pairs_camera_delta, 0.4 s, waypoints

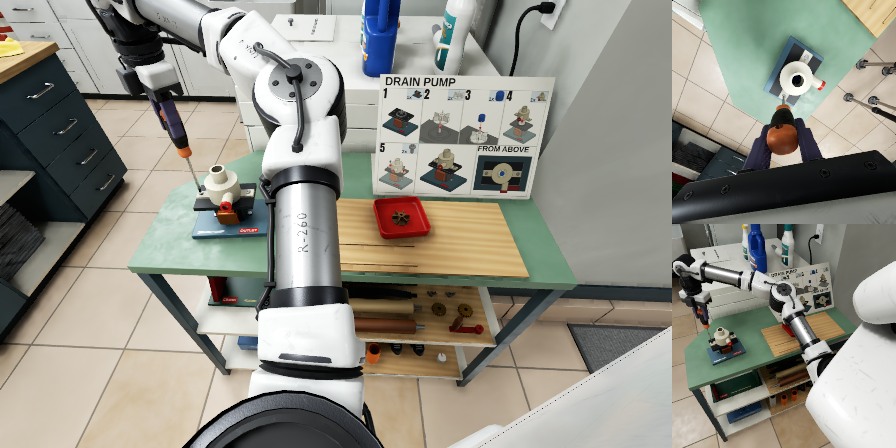R -313 -186 600, -2 68 73, 72 52 -47, 31. Base. Head -24 48. Camera 591, 0 -67 -74

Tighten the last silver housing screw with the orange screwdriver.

position x=-1 y=-2 z=+7 rotation rx=-0.4 ry=+37.9 rz=+40.5 grip=-9 | base forward=+0 left=+0 turn_left=+0.0
